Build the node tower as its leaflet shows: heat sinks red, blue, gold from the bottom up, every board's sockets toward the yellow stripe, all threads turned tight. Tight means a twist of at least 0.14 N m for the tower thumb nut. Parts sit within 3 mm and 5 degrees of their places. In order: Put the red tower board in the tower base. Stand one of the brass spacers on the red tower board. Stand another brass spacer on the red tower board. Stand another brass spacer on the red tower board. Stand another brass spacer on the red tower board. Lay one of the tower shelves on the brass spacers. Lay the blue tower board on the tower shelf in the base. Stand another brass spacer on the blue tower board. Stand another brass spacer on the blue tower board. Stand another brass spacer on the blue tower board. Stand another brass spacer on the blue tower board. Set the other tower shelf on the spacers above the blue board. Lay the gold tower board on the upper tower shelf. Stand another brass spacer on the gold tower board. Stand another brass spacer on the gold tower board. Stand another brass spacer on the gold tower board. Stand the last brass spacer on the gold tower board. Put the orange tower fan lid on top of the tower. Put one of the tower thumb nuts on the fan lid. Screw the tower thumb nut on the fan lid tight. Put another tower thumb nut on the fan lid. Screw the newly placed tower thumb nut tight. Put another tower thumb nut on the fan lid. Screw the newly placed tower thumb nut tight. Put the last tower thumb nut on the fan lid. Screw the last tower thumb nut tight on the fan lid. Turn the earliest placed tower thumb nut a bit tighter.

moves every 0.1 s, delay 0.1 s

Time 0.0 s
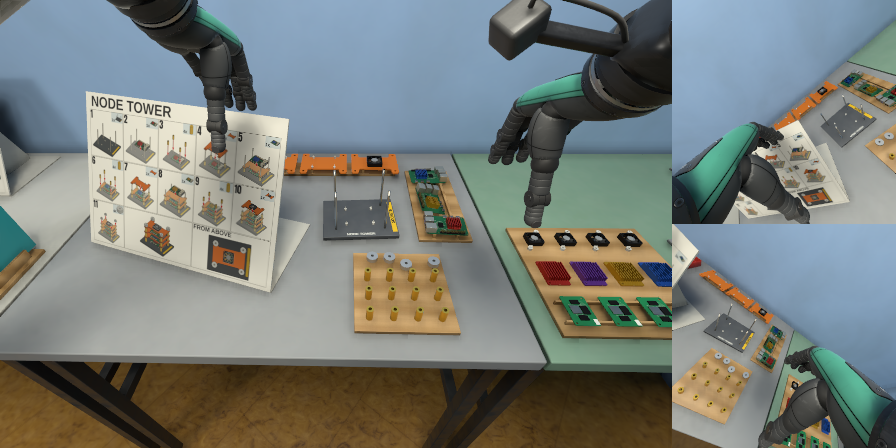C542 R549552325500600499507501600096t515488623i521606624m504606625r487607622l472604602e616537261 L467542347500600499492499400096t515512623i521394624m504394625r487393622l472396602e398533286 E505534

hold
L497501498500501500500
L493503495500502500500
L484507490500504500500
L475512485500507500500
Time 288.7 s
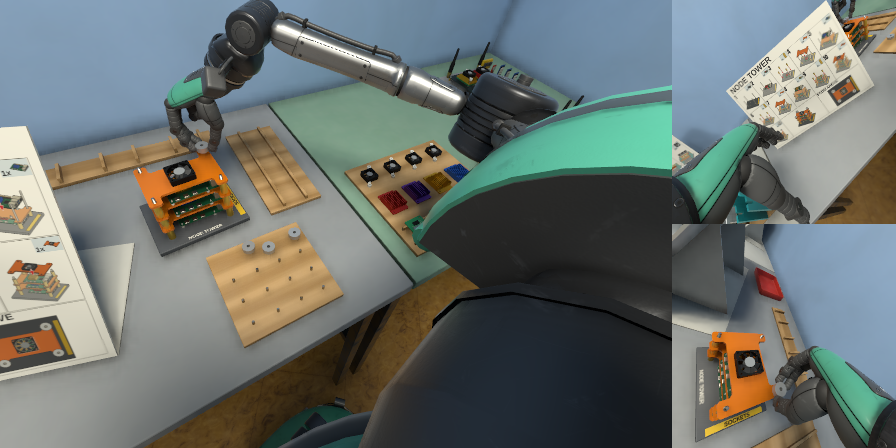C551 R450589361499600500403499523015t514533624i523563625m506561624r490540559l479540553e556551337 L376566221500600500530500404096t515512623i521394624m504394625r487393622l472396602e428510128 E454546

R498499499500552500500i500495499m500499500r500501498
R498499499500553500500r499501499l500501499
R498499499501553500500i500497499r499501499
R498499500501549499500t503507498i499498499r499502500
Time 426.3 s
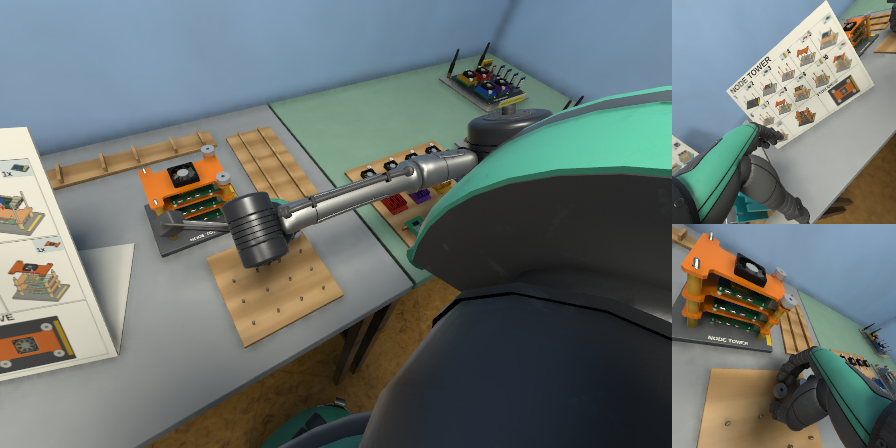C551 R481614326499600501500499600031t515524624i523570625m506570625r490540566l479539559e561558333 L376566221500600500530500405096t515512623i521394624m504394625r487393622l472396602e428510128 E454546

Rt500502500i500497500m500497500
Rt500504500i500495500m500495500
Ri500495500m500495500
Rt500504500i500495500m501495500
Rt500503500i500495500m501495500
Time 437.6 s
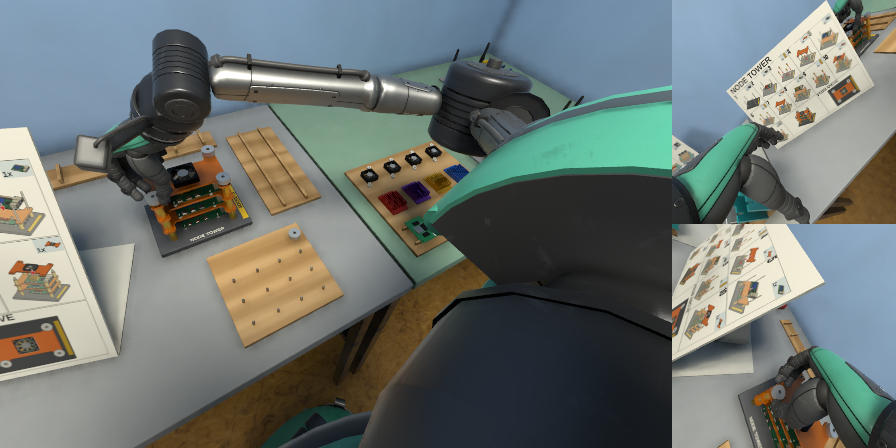C551 R441588330499600500404499526024t514527624i524565626m506566625r490541557l478541552e548548339 L376566221500600500530500405096t515512623i521394624m504394625r487393622l472396602e428510128 E454546

R500501502499450501500l501498503
R500501501499449501500i499501499l501498503
R500502500499450500500r500500502
R499502499499454500500i499500500r500500502l500500502
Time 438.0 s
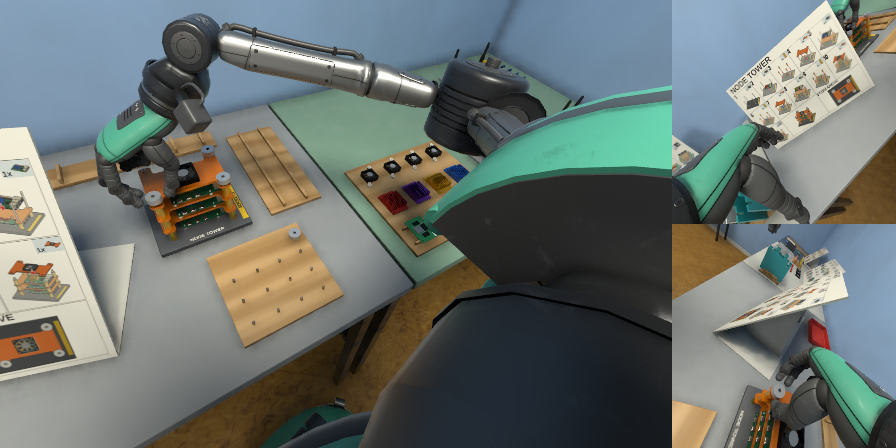C551 R441588330499600499411499455027t515526624i524568625m506568625r490540562l479539556e545548339 L376566221500600500530500404096t515512623i521394624m504394625r487393622l472396602e428510128 E454546

R499502499499461500500r500500502
R500501500500475501500r500500502
Rr500500502l500501501
hold
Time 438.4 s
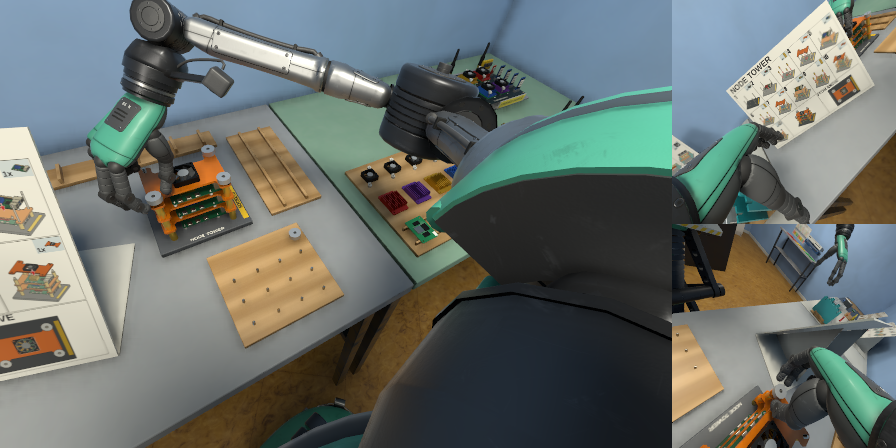C551 R441589330499600497448497415027t515526624i523568625m506568625r490540565l479538558e532550338 L376566221500600500530500404096t515512623i521394624m504394625r487393622l472396602e428510128 E454546

hold
R500500500l500500501
hold
Rt500504500i500495500m500496500
hold
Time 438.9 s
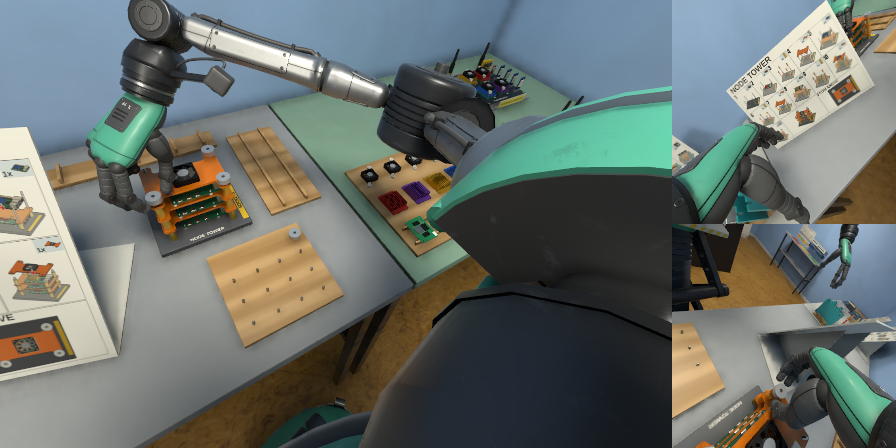C551 R441589330499600498449498414027t515526624i523568625m506568625r490540566l479539560e532550338 L376566221500600500530500405096t515512623i521394624m504394625r487393622l472396602e428510128 E454546

Ri500495500m500496500
R500500500t500503500m500496500
R500500500500507500500m500499500e507497502
R500500500500522500500t500506499i500496499m500498499r500500498l500500498
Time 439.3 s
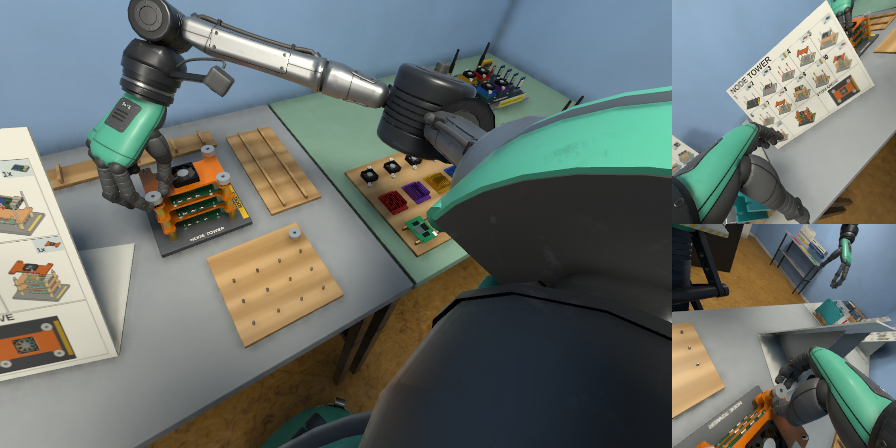C551 R441589330499600498448498415018t515530624i523563626m506562625r490540566l479539560e532550338 L376566221500600500530500404096t515512623i521394624m504394625r487393622l472396602e428510128 E454546

R501500500500535500500t500504499i500497499m500500499r500500497l501500497
R501500500500544500500t501504499i500496499m500499500
R500500499500548500500t502504499m500499500r500500497l501501497
R500500499500548500500t502505499i499495499m500498500r500500497
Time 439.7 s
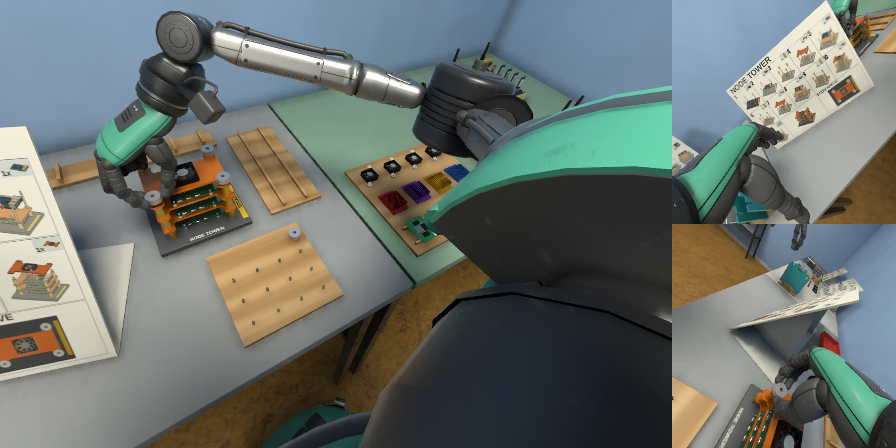C551 R441589330499600499411499454015t514532624i524562625m506562624r491540563l479539557e543549339 L376566221500600500530500404096t515512623i521394624m504394625r487393622l472396602e428510128 E454546

R500500499500548500500t503507498m500497499l500500498
R500500499500548500500t503508498i499494498r500500497l500500498
R499500499500548501500t503509498l500500498e493502500
R499500499500549500500m500497499r499501497l500501498
